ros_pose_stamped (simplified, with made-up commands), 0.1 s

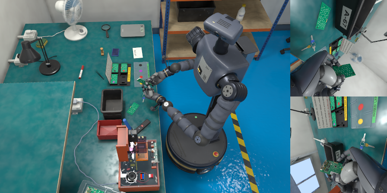R 401 -215 198, 90 39 18, 36 -45 -82, 29, tips 15 16 125, 15 77 125, 7 43 74, -10 40 66, -21 39 59. L 419 -192 196, 17 -85 51, -37 42 83, 19, tips 15 -24 124, 15 -70 126, 7 -45 62, -10 -43 56, -22 -42 51. Base. Camera 758 838 1542, -19 -56 -81, -95 32 0
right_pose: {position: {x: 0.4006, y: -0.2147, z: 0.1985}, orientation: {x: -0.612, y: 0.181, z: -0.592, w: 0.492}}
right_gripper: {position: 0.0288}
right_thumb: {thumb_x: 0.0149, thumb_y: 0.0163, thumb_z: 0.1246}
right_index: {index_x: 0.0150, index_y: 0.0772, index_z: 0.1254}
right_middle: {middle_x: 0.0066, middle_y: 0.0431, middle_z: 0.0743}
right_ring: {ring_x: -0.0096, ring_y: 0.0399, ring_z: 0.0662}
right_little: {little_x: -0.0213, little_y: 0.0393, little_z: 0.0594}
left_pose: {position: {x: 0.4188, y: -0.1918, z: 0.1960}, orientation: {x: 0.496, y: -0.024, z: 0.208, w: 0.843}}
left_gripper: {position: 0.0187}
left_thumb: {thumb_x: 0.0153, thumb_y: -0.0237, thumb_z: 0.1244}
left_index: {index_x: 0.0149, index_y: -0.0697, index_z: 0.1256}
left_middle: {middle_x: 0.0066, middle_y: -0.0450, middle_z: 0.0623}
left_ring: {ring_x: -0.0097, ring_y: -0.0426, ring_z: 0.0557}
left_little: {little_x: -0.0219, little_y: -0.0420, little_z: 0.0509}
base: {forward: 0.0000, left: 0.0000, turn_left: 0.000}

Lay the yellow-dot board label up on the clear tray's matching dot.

right_pose: {position: {x: 0.4033, y: -0.2102, z: 0.1974}, orientation: {x: -0.610, y: 0.183, z: -0.594, w: 0.492}}
right_gripper: {position: 0.0286}
right_thumb: {thumb_x: 0.0150, thumb_y: 0.0158, thumb_z: 0.1246}
right_index: {index_x: 0.0150, index_y: 0.0770, index_z: 0.1254}
right_middle: {middle_x: 0.0066, middle_y: 0.0431, middle_z: 0.0744}
right_ring: {ring_x: -0.0096, ring_y: 0.0400, ring_z: 0.0664}
right_little: {little_x: -0.0207, little_y: 0.0389, little_z: 0.0588}
left_pose: {position: {x: 0.4189, y: -0.1925, z: 0.1957}, orientation: {x: 0.497, y: -0.024, z: 0.208, w: 0.842}}
left_gripper: {position: 0.0037}
left_thumb: {thumb_x: 0.0156, thumb_y: -0.0335, thumb_z: 0.1225}
left_index: {index_x: 0.0162, index_y: -0.0593, index_z: 0.1234}
left_middle: {middle_x: 0.0067, middle_y: -0.0442, middle_z: 0.0629}
left_ring: {ring_x: -0.0100, ring_y: -0.0426, ring_z: 0.0557}
left_little: {little_x: -0.0213, little_y: -0.0412, little_z: 0.0516}
